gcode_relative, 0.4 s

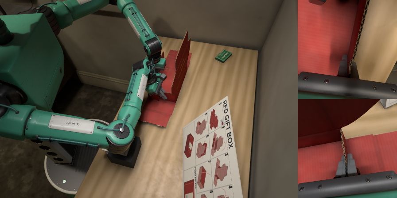R 607 80 33, 49 -17 -86, -32 -95 1, 3. L 564 248 17, 4 -1 -100, -95 31 -4, 3. Base. Camera 618 -582 905, -9 59 -80, 100 3 -8

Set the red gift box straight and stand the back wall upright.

T1 G91 G1 X0.4 Y0.0 Z-0.7 A-0.2 B0.0 C0.3 S0.0
T2 G91 G1 X-1.0 Y0.3 Z1.5 A-0.6 B-0.1 C0.3 S22.6
